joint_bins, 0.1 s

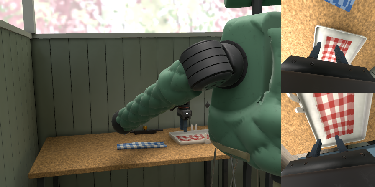R joints 44 81 -63 123 74 -78 -22, 555 -481 83, 0 -1 -100, 90 -44 0, 46. L joints 61 2 -77 90 60 -100 -34, 659 -266 83, 0 0 -100, 90 -44 1, 46. Torso joints 730. Base. Camera -472 897 510, 79 -60 -13, -60 -80 -3

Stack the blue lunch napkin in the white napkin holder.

130 121 130 129 127 122 135 106 129 134 130 132 130 127 125 106 128 128 128 128
